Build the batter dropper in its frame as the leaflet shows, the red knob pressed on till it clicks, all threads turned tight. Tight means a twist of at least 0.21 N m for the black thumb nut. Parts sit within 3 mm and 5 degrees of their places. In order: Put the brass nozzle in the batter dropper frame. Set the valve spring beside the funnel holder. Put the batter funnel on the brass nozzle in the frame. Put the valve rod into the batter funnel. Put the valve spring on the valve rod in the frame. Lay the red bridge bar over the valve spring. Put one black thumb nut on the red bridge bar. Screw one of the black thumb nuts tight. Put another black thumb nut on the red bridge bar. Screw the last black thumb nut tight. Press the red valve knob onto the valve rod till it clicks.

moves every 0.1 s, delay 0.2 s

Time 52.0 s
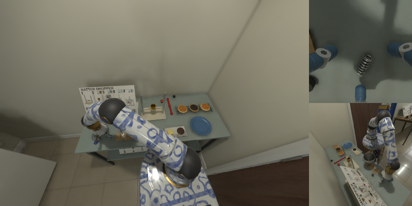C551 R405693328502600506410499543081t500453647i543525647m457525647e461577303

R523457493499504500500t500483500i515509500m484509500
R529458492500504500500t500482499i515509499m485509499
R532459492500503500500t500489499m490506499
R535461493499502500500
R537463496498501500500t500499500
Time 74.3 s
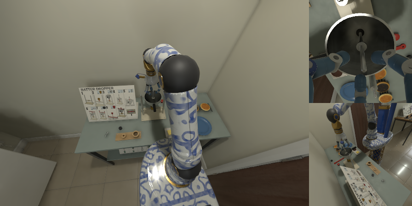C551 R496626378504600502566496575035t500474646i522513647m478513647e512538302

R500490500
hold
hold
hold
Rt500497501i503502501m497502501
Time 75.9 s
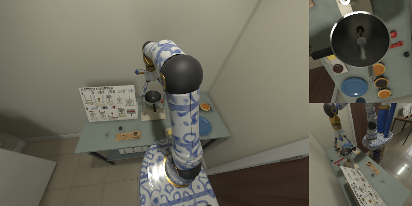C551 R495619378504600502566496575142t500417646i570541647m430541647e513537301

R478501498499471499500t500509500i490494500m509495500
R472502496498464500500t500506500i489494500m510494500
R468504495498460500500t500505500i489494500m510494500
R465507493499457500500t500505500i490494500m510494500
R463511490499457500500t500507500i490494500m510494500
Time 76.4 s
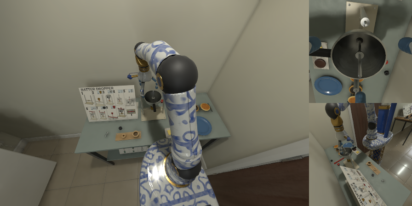C551 R484619377504600501523498597111t500434647i554531647m445532647e511538302

R461515487498457501500t500508500i489494500m510494500
R461520484498458501500t500509500i490494497m510494498
R461525482499458502500t500509500i490494493m510494494
R462530480499459502500t500509500i490494488m510494490e486507505
R465532480499461502500t500508500i490494489m511494488
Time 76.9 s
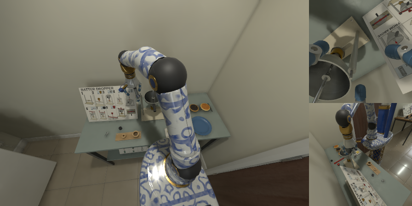C551 R464628370503600501445501584079t500446647i538522645m461522646e506541305

R466534480499463502500t500510494i490494493m510494492
R467535479499463501500t500512490i492495498m509495496
R467536479500463501500t500512488i497498500m502499499
R467536479500464501500t500512492i497499500m504498500
R468536479500465501500t500509496m502499500
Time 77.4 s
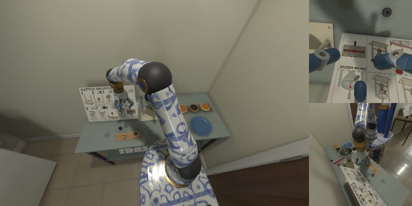C551 R445646359501600500403501526044t500463639i523513633m477513633e498546310

R468536479501464501500t500507499
R468536480501465501500t500495503i497498499m503499499
R468537480500465501500t500497500i493496496m507496496
R468536480500465501500t500503498i501500500m500500499
R469536480500465501500m498501501
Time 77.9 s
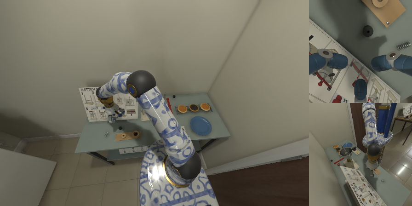C551 R427666349501600500409501460034t500471635i519512632m480512632e487557316

R469537480501466501500t500504499i504502502
R470536481501467501500
R473533483500470501500
R479528487500477501500
R486521492501485501500
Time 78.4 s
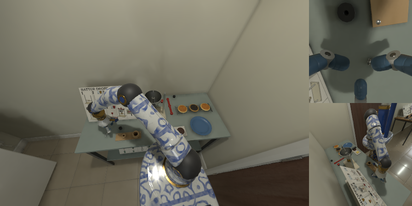C551 R410686338501600500451500413032t500476633i521512633m480512633e474574320

R492512495501492501500
hold
R500500500500500501500
hold
hold
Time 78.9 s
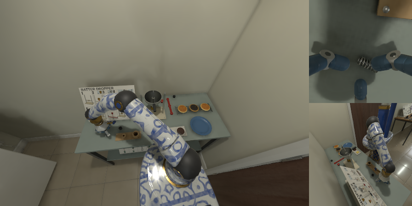C551 R405694335501600500470500405032t500476633i521512633m479512633e468583320

R500506501
R500513502500501500500
R500516501
R501514500
R501508500
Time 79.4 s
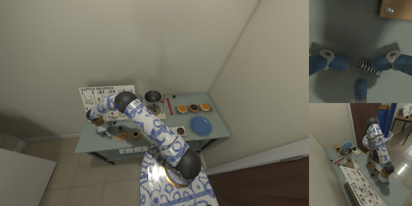C551 R405697335500600500469500405032t500476633i521512633m479512633e468585320

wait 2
R500500500
Rt500503500i498499500m502498500
Rt500509500i493496500m507496500
Rt500504500i497498500m503498500
Rt500502499i496498498m504498498
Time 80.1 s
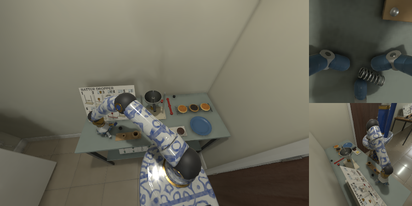C551 R405700335500600500469500405031t500476633i521512633m480512633e467588321

Rt500500499i498499500m502499500
Rt500503500i496498500m504498500
Rt500503501
Rt500504500i501500500m499500500
Rt500500499i499499499m501499499
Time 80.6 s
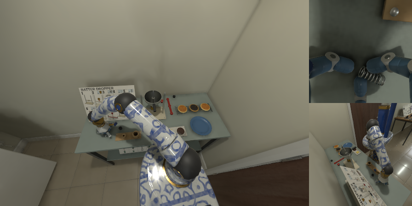C551 R405700335500600500469500405018t500482632i515509632m485508632e467588321

Rt500502498i494497497m506497497
Rt500504497i490495494m510495494
Rt500506496i489494493m511495493
hold
Rt500502499i490497494
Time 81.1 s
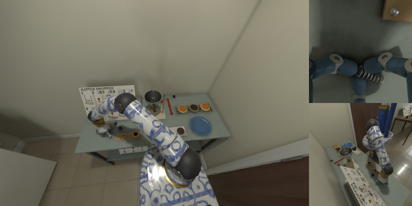C551 R405700335500600500469500405011t500488630i513505632m487505631e467588321

R500499500502501499500i490498494
R500495499509500497500
R500492498517500494500
R500490498522500492500
R500491498525500491500
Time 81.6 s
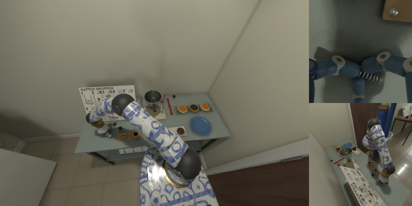C551 R405699335503600509469509405009t500490629i513504631m487504631e465586317

R500492498527500491500
R500493497527500491500
R499494498527500491500
R499495498527500491500
R500495498528500491500i490499494
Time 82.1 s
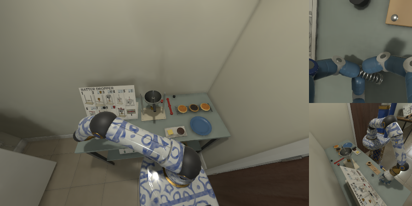C551 R405694336517584551474554420009t500490629i513504631m487504631e453585294

R500496498528500491500
R500498498527500491500
R500499497527500491500
R500500498526499492500
R500501498523499493500
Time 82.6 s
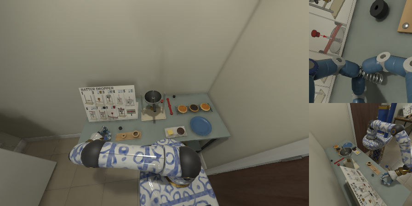C551 R405691336528547584485588455009t500490629i513504631m487504631e445602274

R501501498514500495500
hold
R500500500
hold
hold
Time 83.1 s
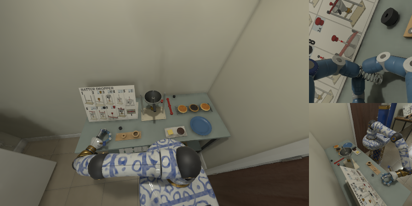C551 R405690335531521593493598480009t500490629i513504631m487504631e444621267

R501503500499500501500i489499494
R501506500497500501500
R500507500496500501500
R500506500496500501500
R500504500
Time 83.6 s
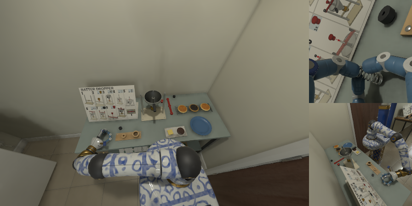C551 R405692335531524592493597477009t500490629i513504631m487504631e444622267

Ri489500494
Rm511500494
hold
Rt500501500i490501495m510501495
R500502500t500499501i492502496m508502496
